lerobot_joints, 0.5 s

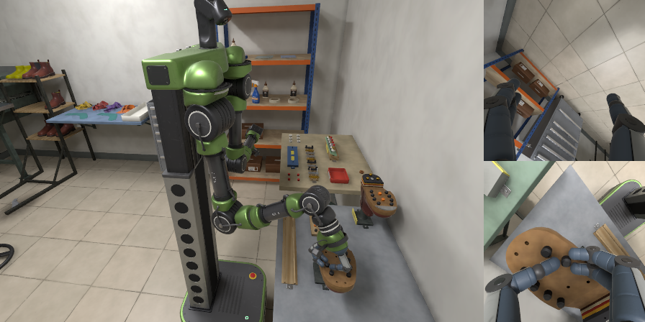R joints 18 0 125 -13 -87 -164, 462 -368 1010, 0 0 -100, -79 61 -1, 12, tips 0 -14 128, 12 14 130, -12 15 130. L joints 79 -14 117 -28 -108 -33, 83 564 885, -2 48 -88, -70 -63 -33, 126, tips 0 75 145, 12 -74 147, -12 -74 147. Torso joints 698. Base. Camera 306 -954 1703, -16 86 -48, 99 16 -3
{"right_j1.pos": 17.6, "right_j2.pos": 0.2, "right_j3.pos": 125.2, "right_j4.pos": -13.1, "right_j5.pos": -86.9, "right_j6.pos": -163.6, "right_grip.pos": 9, "right_thumb_x.pos": 0.0, "right_thumb_y.pos": -14.4, "right_thumb_z.pos": 128.4, "right_index_x.pos": 11.5, "right_index_y.pos": 14.1, "right_index_z.pos": 130.3, "right_middle_x.pos": -11.5, "right_middle_y.pos": 14.8, "right_middle_z.pos": 130.0, "left_j1.pos": 78.9, "left_j2.pos": -14.4, "left_j3.pos": 116.8, "left_j4.pos": -27.9, "left_j5.pos": -108.4, "left_j6.pos": -33.4, "left_grip.pos": 100, "left_thumb_x.pos": 0.0, "left_thumb_y.pos": 75.2, "left_thumb_z.pos": 145.4, "left_index_x.pos": 11.5, "left_index_y.pos": -74.1, "left_index_z.pos": 146.5, "left_middle_x.pos": -11.5, "left_middle_y.pos": -74.1, "left_middle_z.pos": 146.5, "t1.pos": 698.3, "forward.pos": 0.0, "left.pos": 0.0, "turn_left.pos": 0.0}

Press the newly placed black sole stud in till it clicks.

{"right_j1.pos": 18.6, "right_j2.pos": 5.0, "right_j3.pos": 125.1, "right_j4.pos": -10.0, "right_j5.pos": -99.8, "right_j6.pos": -165.1, "right_grip.pos": 19, "right_thumb_x.pos": 0.0, "right_thumb_y.pos": -21.8, "right_thumb_z.pos": 128.9, "right_index_x.pos": 11.5, "right_index_y.pos": 19.9, "right_index_z.pos": 130.3, "right_middle_x.pos": -11.5, "right_middle_y.pos": 19.6, "right_middle_z.pos": 130.0, "left_j1.pos": 78.9, "left_j2.pos": -14.4, "left_j3.pos": 116.8, "left_j4.pos": -27.9, "left_j5.pos": -108.4, "left_j6.pos": -33.4, "left_grip.pos": 100, "left_thumb_x.pos": 0.0, "left_thumb_y.pos": 75.2, "left_thumb_z.pos": 145.4, "left_index_x.pos": 11.5, "left_index_y.pos": -74.1, "left_index_z.pos": 146.5, "left_middle_x.pos": -11.5, "left_middle_y.pos": -74.1, "left_middle_z.pos": 146.5, "t1.pos": 698.3, "forward.pos": -0.1, "left.pos": 0.0, "turn_left.pos": 0.0}
